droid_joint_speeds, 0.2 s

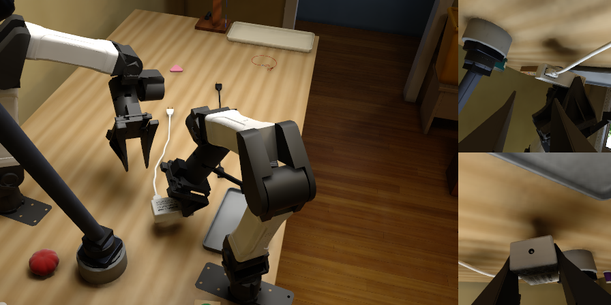R joints 44 -18 134 55 57 -83, 174 -111 62, -29 47 -83, -78 -62 -8, 45. L joints 41 11 103 76 32 -94, 194 22 120, -63 -58 -51, 73 -68 -13, 44. Camera -470 -425 833, 72 24 -65, 36 -93 5

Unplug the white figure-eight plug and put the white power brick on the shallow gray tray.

[0.02, 0.02, -0.32, 0.17, -0.17, -0.40, 0.54, 0.07, 0.02, 0.01, -0.14, -0.10, 0.01, 0.41]
